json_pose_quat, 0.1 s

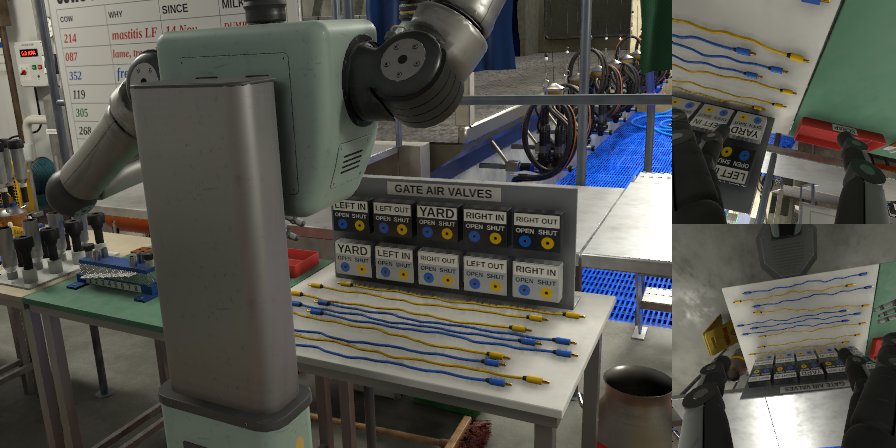R 409 -87 534, 1 0 -100, 6 100 0, 125, tips 0 -73 145, 23 103 129, 0 71 147, -23 103 129. L 470 358 197, 53 -7 -85, -7 99 -13, 126, tips 0 73 145, 23 -103 129, 0 -71 147, -23 -103 129. Base. Camera -842 -633 668, 83 49 -27, 50 -87 -6
{"right": {"position": [0.409, -0.087, 0.534], "rotation": [0.006, 0.030, 1.000, 0.000], "gripper": 0.125, "thumb": [0.000, -0.073, 0.145], "index": [0.023, 0.103, 0.129], "middle": [0.000, 0.071, 0.147], "ring": [-0.023, 0.103, 0.129]}, "left": {"position": [0.470, 0.358, 0.197], "rotation": [0.273, -0.054, 0.959, -0.053], "gripper": 0.126, "thumb": [0.000, 0.073, 0.145], "index": [0.023, -0.103, 0.129], "middle": [0.000, -0.071, 0.147], "ring": [-0.023, -0.103, 0.129]}, "base": [0.000, 0.000, 0.000]}

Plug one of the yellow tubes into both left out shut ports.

{"right": {"position": [0.424, -0.099, 0.504], "rotation": [0.023, 0.099, 0.995, -0.001], "gripper": 0.108, "thumb": [0.000, -0.062, 0.145], "index": [0.023, 0.102, 0.130], "middle": [0.000, 0.061, 0.147], "ring": [-0.023, 0.102, 0.130]}, "left": {"position": [0.480, 0.355, 0.188], "rotation": [0.267, -0.122, 0.955, -0.035], "gripper": 0.108, "thumb": [0.000, 0.062, 0.145], "index": [0.023, -0.102, 0.129], "middle": [0.000, -0.061, 0.147], "ring": [-0.023, -0.102, 0.129]}}
